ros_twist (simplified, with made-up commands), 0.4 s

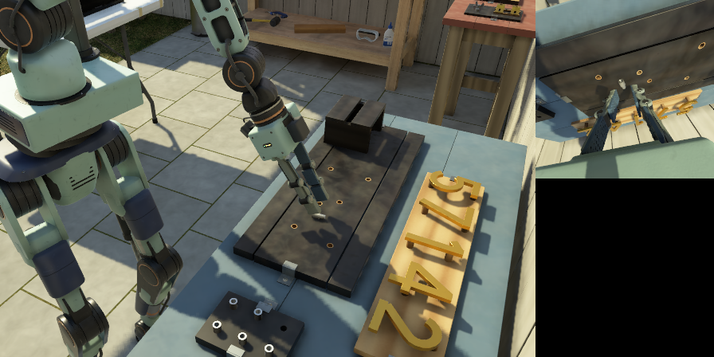R 561 192 56, 47 16 -87, -24 97 5, 30. Base. Camera 940 -419 633, -51 62 -60, 78 63 0

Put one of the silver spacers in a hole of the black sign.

twist: {linear: {x: -0.003, y: -0.002, z: -0.005}, angular: {x: -0.09, y: -0.03, z: 0.09}}
gripper: {position: 0.030}
cmd_vel: {linear: {x: 0.000, y: 0.000}, angular: {z: 0.000}}
